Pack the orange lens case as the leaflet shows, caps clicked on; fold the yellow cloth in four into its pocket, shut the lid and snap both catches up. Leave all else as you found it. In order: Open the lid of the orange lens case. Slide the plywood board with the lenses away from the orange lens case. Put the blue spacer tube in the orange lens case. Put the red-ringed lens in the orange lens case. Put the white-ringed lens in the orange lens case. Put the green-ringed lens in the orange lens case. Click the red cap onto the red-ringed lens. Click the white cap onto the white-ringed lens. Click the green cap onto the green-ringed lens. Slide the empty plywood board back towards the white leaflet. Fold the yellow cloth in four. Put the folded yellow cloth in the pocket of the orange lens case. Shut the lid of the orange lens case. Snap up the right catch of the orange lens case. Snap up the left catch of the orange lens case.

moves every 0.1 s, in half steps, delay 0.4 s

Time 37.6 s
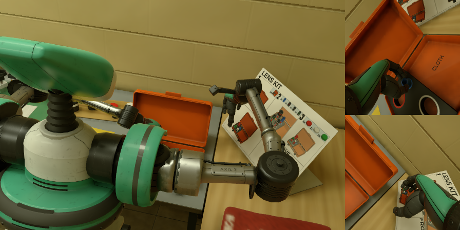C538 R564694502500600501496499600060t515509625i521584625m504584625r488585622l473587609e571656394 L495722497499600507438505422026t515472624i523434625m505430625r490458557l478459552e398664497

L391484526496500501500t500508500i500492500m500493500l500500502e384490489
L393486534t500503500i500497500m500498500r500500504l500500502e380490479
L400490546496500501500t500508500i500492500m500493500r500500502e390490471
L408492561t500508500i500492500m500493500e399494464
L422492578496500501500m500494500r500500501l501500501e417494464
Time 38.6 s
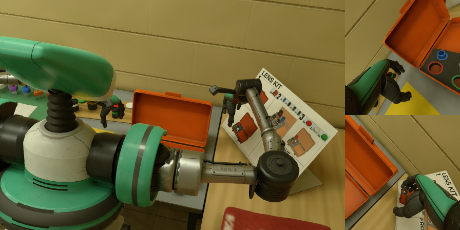C538 R564694502500600501496499600060t515509625i521584625m504584625r488585622l473587609e571655394 L454710518499600504438503422061t515491624i523415625m506415625r490460566l479461560e354656488

L450500600498500500500
L452500602
L450500602
L449506596500500500500
L455524577e514508509
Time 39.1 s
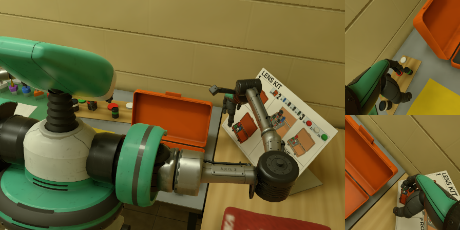C538 R564694502500600501496499600060t515509625i521584625m504584625r488585622l473587609e571656394 L441710541500600502438501422062t515491624i523415625m506415625r490460566l479461560e349656485

L464540554e512510507
L478532528500498500500
hold
hold
hold
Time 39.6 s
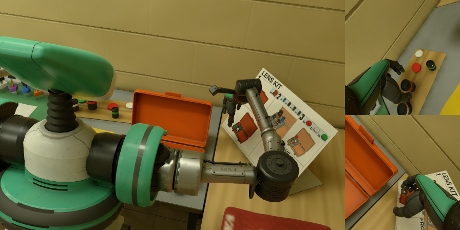C538 R564694502500600501496499600060t515509625i521584625m504584625r488585622l473587609e571656394 L429713565500600500437500422062t515491624i523415625m506415625r490460566l479461560e353658487

hold
hold
L500518502t500496500i500504500m500505500
L502534501t500492500m500503500r500500499l500500499
L504542501t500497500i500502500m500502500r500500501l500501500
L505536503t500498500i500501500m500501500r500500501l500501500
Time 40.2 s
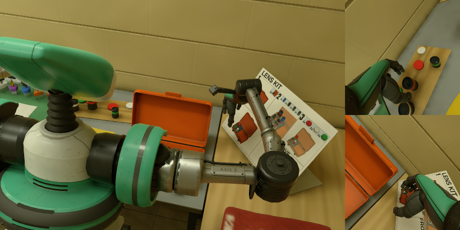C538 R564694502500600501496499600060t515509625i521584625m504584625r488585622l473587609e571656394 L427716567500600500438500421062t515491624i523415625m506415625r490460566l479461560e353659488

L502524501t501488499i500507500m500507499r500500499l500500499
Lt500499500i500502500m500502500r500500499l500499500
Lt500493500i500504500m500504500l500499500
Lt499503500i500502500r500500501
Li500505500m500504500
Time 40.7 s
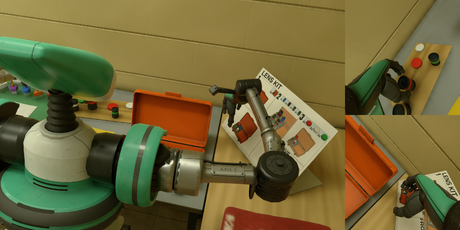C538 R564694502500600501496499600060t515509625i521584625m504584625r488585622l473587609e571656394 L428724567500600500438500421054t515487624i523418625m506418625r490460566l479462560e355662489

Lt500503500i500504500m500504500
Li500504500m500504500
Lt500499500i501500500m500499500
Lt501491499i500503499m500503499r500500499l501500499
Lt501480497i499508499m500508498r500500497l501500497
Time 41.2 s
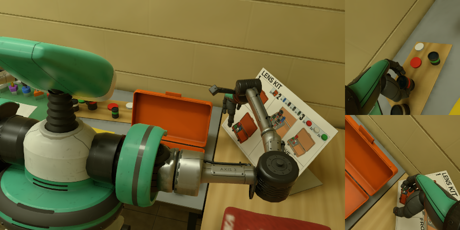C538 R564694502500600501496499600060t515509625i521584625m504584625r488585622l473587609e571656394 L428725568500600500438500421043t515483624i523426625m506424625r490460566l478461560e355663489

Lt502471492i498514497m500514496
Lt502472491m500515495r500500497
Lt502471491i499514496m499517495r500500497l500500498
Ll501500498
Lt501480495i499510498m500514496r500500497l501499498
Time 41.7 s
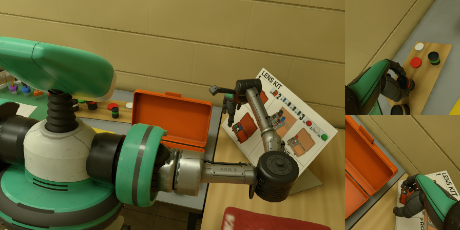C538 R564694502500600501496499600060t515509625i521584625m504584625r488585622l473587609e571656394 L428725568500600500438500421035t516478624i524430625m506426625r490460565l479461558e355663489

Lt501481495i498507498m500513496r500500497l500499498
L500502500l500500498
L500496500r500499497l500500498
L498466500
L501432498t500480495l500499498
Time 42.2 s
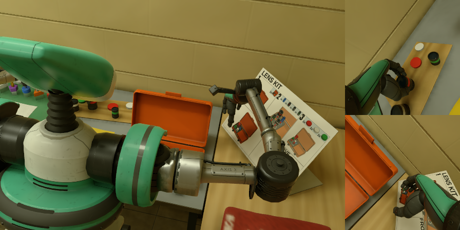C538 R564694502500600501496499600060t515509625i521584625m504584625r488585622l473587609e571656394 L428725568500600500438500421032t516477624i524432624m505427625r490460561l479460555e355663489

L512410483t500479494i499508498m501513496r500499499
L524412461l500499499e486462493
L540440435t501475493i499510498m501515495r499499499e486468491
L554474415t502473491i499511497m500516494r499499499e490482494
L560494406t502471491i498512497m500517494r499498499e495492497
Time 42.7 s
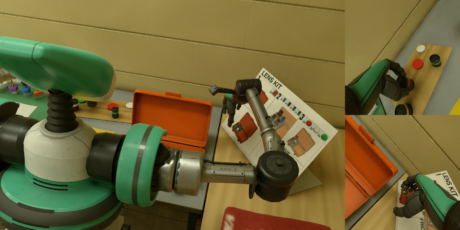C538 R564694502500600501496499600060t515509625i521584625m504584625r488585622l473587609e571656394 L428718568500600500438500421033t516477624i523432624m505427625r490459557l479459552e354661488

L560500406e502496501
L560498406i498511497e507494504
L559498404e512494507
L559498404e524496513
L562498405e533496517
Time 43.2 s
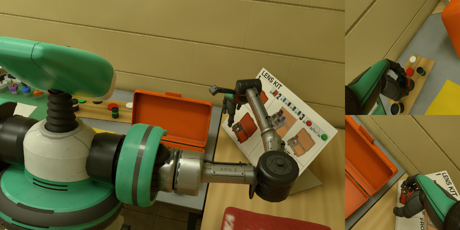C538 R564694502500600501496499600060t515509625i521584625m504584625r488585622l473587609e571656394 L439706550500600500438500421032t515477624i524433625m506427625r490458556l478459551e351655487

L564498407e542496521
L567498410e553496524
L575498416e568496527
L580502423e583498528
L583510433e590504524
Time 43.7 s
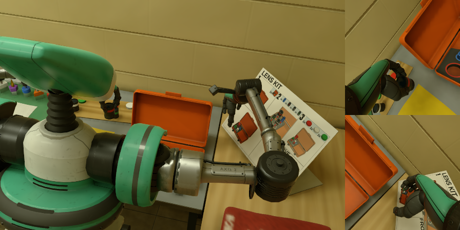C538 R564694502500600501496499600060t515509625i521584625m504584625r488585622l473587609e571656394 L455706526500600500438500421032t515477624i524433625m506427625r490457556l478458551e356654489

L575528443e587512518
L549548466
L519564485
L501544498
L498518499
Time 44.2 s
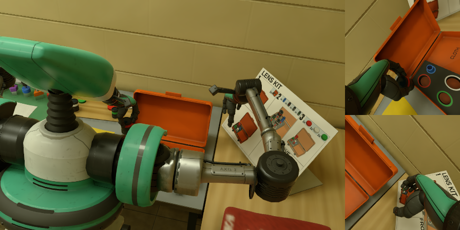C538 R564694502500600501496499600060t515509625i521584625m504584625r488585622l473587609e571656394 L475707505500600500438500421032t515477624i524433625m506427625r490457556l478458551e374653496

hold
hold
hold
L501500498504500501500
L505502497
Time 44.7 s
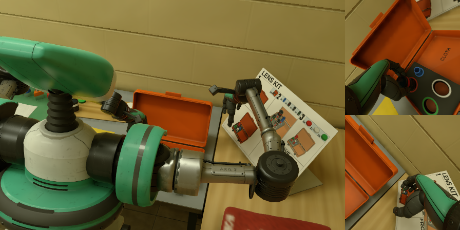C538 R564694502500600501496499600060t515509625i521584625m504584625r488585622l473587609e571656394 L481718501500600500438500421032t515476624i524433625m506427625r490457556l478458551e382659497

L505506495
L501508498502500500500
L500510500
L500510500
L500510500
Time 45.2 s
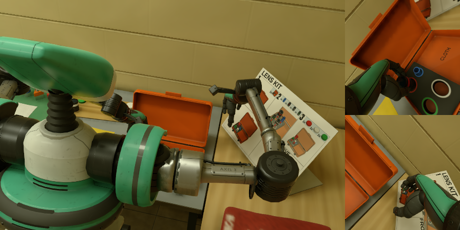C538 R564694502500600501496499600060t515509625i521584625m504584625r488585622l473587609e571656394 L482718500499600502438501421032t515476624i524433625m506427625r490457556l478458551e383659497

L500510498
L500510498
L500508500
L500508500
L500510500
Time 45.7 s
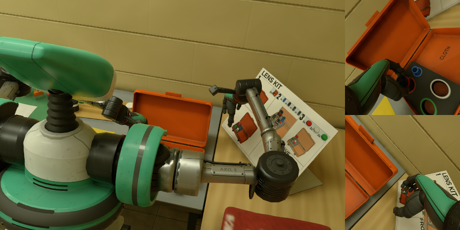C538 R564694502500600501496499600060t515509625i521584625m504584625r488585622l473587609e571656394 L482721500500600503438502421032t515476624i524433625m506427625r490457556l478458551e384661497

L500510500e502498500
L500510500
hold
hold
Lt503471490
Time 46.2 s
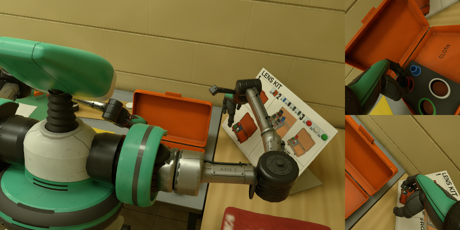C538 R564694502500600501496499600060t515509625i521584625m504584625r488585622l473587609e571656394 L482724500500600502438502421032t515476624i524433625m506427625r490457556l478458551e384662497

hold
Lt502478494i498508498m500513496
Lt501493499i499503500m500505499
L502498501500502500500t500501500i500499500m500499500
Lt500501500i500499500m500499500
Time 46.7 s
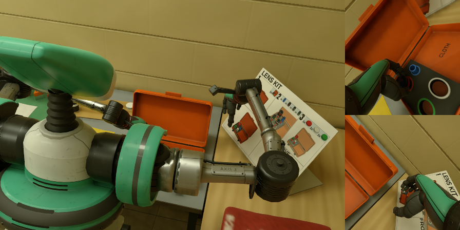C538 R564694502500600501496499600060t515509625i521584625m504584625r488585622l473587609e571656394 L482726500500600503438502421032t515476624i524433625m506427625r490457556l478458551e384662497

L500496500t500501500i500498500m500498500
L500492500t500502500i500498500m500498500
L500484500t500506500i500494500m500495500r500501501l500501501
L500468500t500509500i500490500m500492500r500501502l501502503
L498454500t500502500i500496500m500499500r500502506l501502505
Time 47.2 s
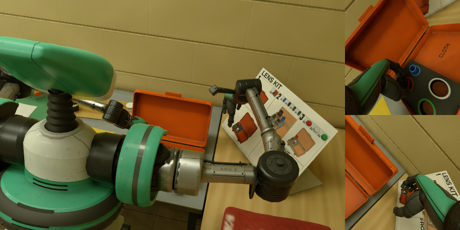C538 R564694502500600501496499600060t515509625i521584625m504584625r488585622l473587609e571656394 L483725500500600502437502422036t515479624i524431625m506425625r490457556l478458551e384662497

L487446505t500504500i500494500m500497500r500501504
L470446513t500502500m500499500r501503504
L441462527i500496500r500502503l500500502e436474491
L417486538t500502500i500498500r500501503e407484481
L403498544r500500502l500500502e396494471
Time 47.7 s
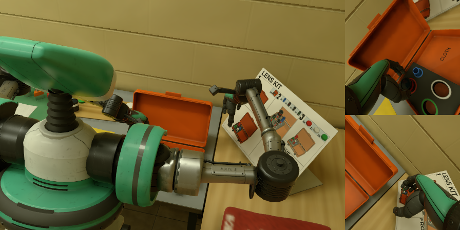C538 R564694502500600501496499600060t515509625i521584625m504584625r488585622l473587609e571656394 L482716501500600503437502422049t515485624i524423625m506420625r490459561l479461555e382658497

L402498544i500499500r500500502l500500502e399498463
L404500547498498500500r500499502e408500458
L408498553e415500454
L411500558498500500500l501500501e427500454
L414500564e438500455
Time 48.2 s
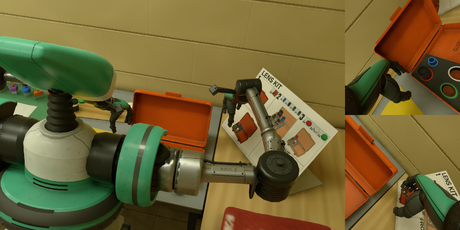C538 R564694502500600501496499600060t515509625i521584625m504584625r488585622l473587609e571655394 L464712509500600503437502422055t515488624i524419625m506418625r490461564l478461558e365655493

L420500570
L426500577
L431498582498500500500
L436500585
L438500587
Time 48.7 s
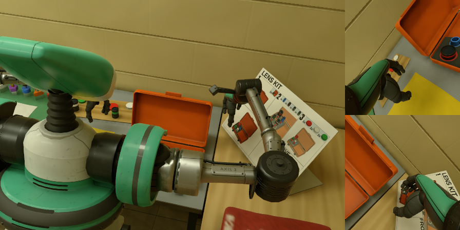C538 R564694502500600501496499600060t515509625i521584625m504584625r488585622l473587609e571656394 L440711524500600502438501422055t515488624i524418625m506418625r490460566l479461560e344655481

L438500587
L438500587e505498505
L442506584e511498510
L448524568
L459540545
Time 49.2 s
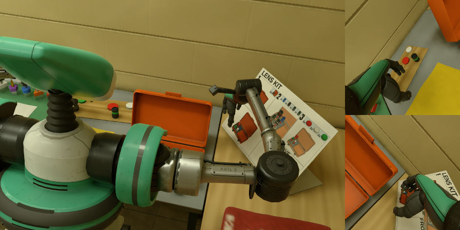C538 R564694502500600501496499600060t515509625i521584625m504584625r488585622l473587609e571656394 L421711547500600500438500422055t515488624i524418625m506418625r490460566l479461560e339656477

L476532522
hold
hold
hold
hold
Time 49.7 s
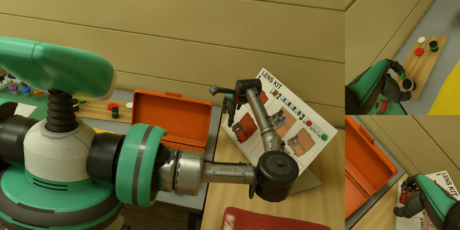C538 R564694502500600501496499600060t515509625i521584625m504584625r488585622l473587609e571656394 L409717562500600500438500422056t515488624i524418625m506418625r490460566l479461560e341657479

L502516501t500497500i500503500m500503500
L505534503t500496500i500502500m500502500
L505542503t500486499i499507500m500507499r500500498l500500498
L505536503t500496500i500504500m500504500r499500500l500501500
L504524499t500492499i500505500m500505499r500500499l500500499
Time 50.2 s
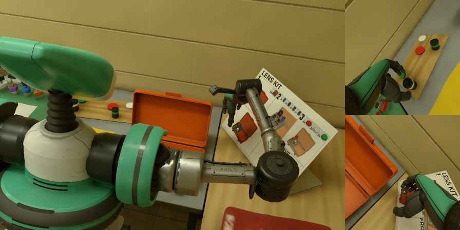C538 R564694502500600501496499600060t515509625i521584625m504584625r488585622l473587609e571656394 L409718562500600501438500422055t515488624i524418625m506418625r490460566l479461560e341658479

Lt500503500i501500500m500500501r500500501l500500501
Li500499500
Lt500500501i500502500m500502500
Lt500497500i500504500m500506499
Lt500496500
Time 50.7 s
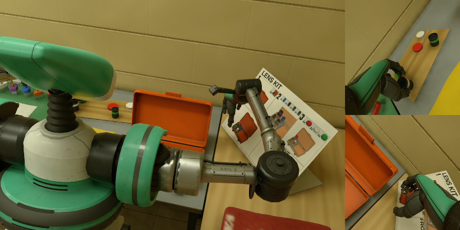C538 R564694502500600501496499600060t515509625i521584625m504584625r488585622l473587609e571656394 L410726563500600501438500422039t515479624i524425625m506425625r490460565l479461559e343661480

Lt500495500i500504500m500505500
Lt499500500i499500500m500499500
Lt500489498i499505499m500504499r500500499l500500499
Lt502478494i499509498m499510497r500500497l501500497
Lt503471490i499514497m499514495
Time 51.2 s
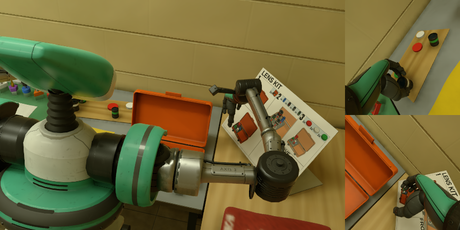C538 R564694502500600501496499600060t515509625i521584625m504584625r488585622l473587609e571656394 L410726563500600501438500422034t515478624i524429625m506429625r490460566l479461559e343661480

Lm499516494r500500497
L500500500t500481494i499508498m500515495r500500497l501500497
Lt500484495i499506498
Lr500500497
Lt500483495i499505499r500500497l500500498
L500502500
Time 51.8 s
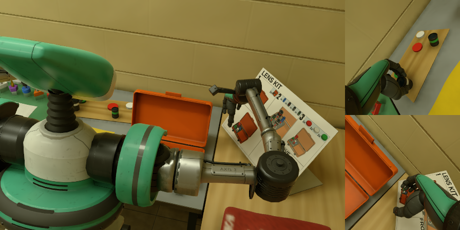C538 R564694502500600501496499600060t515509625i521584625m504584625r488585622l473587609e571656394 L410726563500600501438500422025t516472623i524435624m505428625r490460563l479461557e343661480

L500496500
L500464500r500499498l500499499
L501428498t499482495l500499499e493472496
L517408484t499480494i499505498
L536414461r499499499l500499499
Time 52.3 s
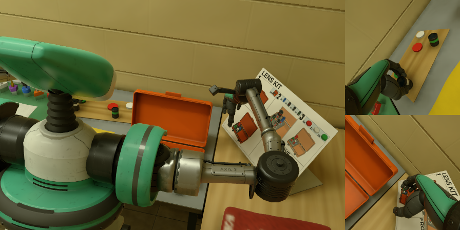C538 R564694502500600501496499600060t515509625i521584625m504584625r488585622l473587609e571656394 L410726563500600501438500422026t516473624i524435624m505429625r490460559l479461553e343661480

L557444437t501477493i499507498m500516495
L572476423t502474491i499508498m500517494r500498499l500499499
L579496415498500500500t502473490m500518493
L580498413m500519493e513492511
L580498413e516490515
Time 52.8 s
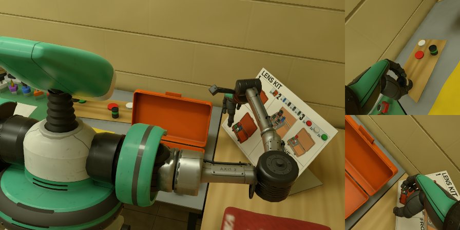C538 R564694502500600501496499600060t515509625i521584625m504584625r488585622l473587609e571656394 L414710559500600501438501422026t515473624i523436624m505429625r490459557l479460552e341655479

L580500413e525492521
L578500414e530494524
L578498412e542494529
L578500412e551496533
L580498413e558496536
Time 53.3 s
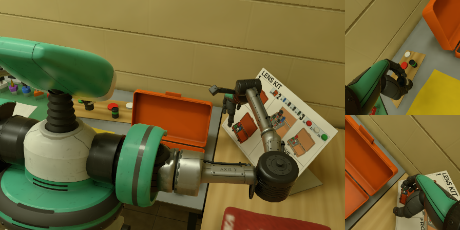C538 R564694502500600501496499600060t515509625i521584625m504584625r488585622l473587609e571656394 L433708538500600501438500422025t515472623i524436624m505429625r490458556l478459551e343653480

L580498415e568496537
L578500414e576496535
L578498414e586496533
L578498414e595496529
L578500414t501475491i498509497m500520492e603500525
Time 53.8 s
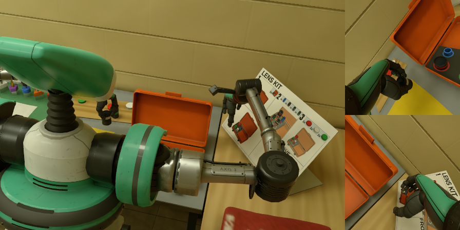C538 R564694502500600501496499600060t515509625i521584625m504584625r488585622l473587609e571656394 L454708516500600501438500422024t515472623i524436624m505429625r490458556l478459551e354652488

L579500415e609498517
L577510416e611504508
L568522424e603512500
L544548451e571524495
L518566479e533534498
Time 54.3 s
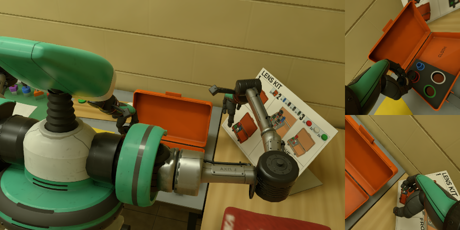C538 R564694502500600501496499600060t515509625i521584625m504584625r488585622l473587609e571656394 L475708493500600500438500422024t515472623i524436624m505429625r490458556l478459551e377651496

L501548496e506524501
L498520500
hold
hold
L500498498502500500500
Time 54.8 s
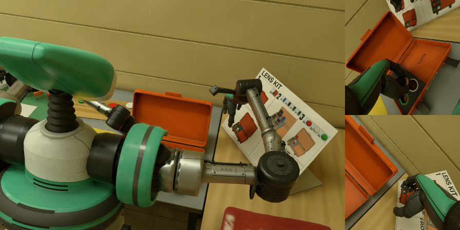C538 R564694502500600501496499600060t515509625i521584625m504584625r488585622l473587609e571656394 L490719478499600500438500422024t515472624i524436624m505429625r490458556l478459551e399657497

L501502496506500501500
L504504493510500500500
L506504492510500500500
L503506495
L502510500
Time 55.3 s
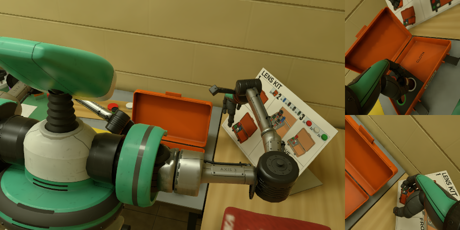C538 R564694502500600501496499600060t515509625i521584625m504584625r488585622l473587609e571656394 L489720478500600501438501422024t515472624i524436624m505429625r490458556l478459551e399657497

L500510500
L500510500
L500510498
L500510498
L500510500
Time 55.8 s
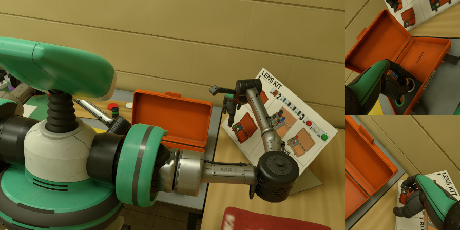C538 R564694502500600501496499600060t515509625i521584625m504584625r488585622l473587609e571656394 L490722477500600507438505422024t515472624i524436624m505429625r490458556l478459551e402657497

L498510500
L498510500
L500510500
L500510500
L500508498
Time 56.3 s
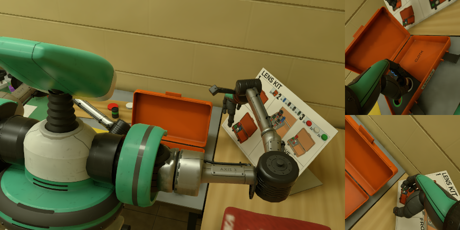C538 R564694502500600501496499600060t515509625i521584625m504584625r488585622l473587609e571656394 L491725477500600506438505422024t515472624i523436624m505429625r490458556l478459551e403659497

hold
L500500500t500475491m500520491
hold
hold
Lt500486496i499504499m501512496
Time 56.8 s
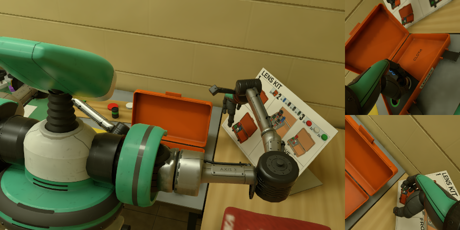C538 R564694502500600501496499600060t515509625i521584625m504584625r488585622l473587609e571656394 L490727477500600506438505422024t515472624i523436624m505429625r490458556l478459551e403660497

Lt500499500i500501500m500501500
L500498500t500501500i500499500m500499500
L500496500500502500500t500501500i500498500m499498500
L500492500t500501500i500497500m500498500
L500484500t500502500i500497500m500498500e500486500
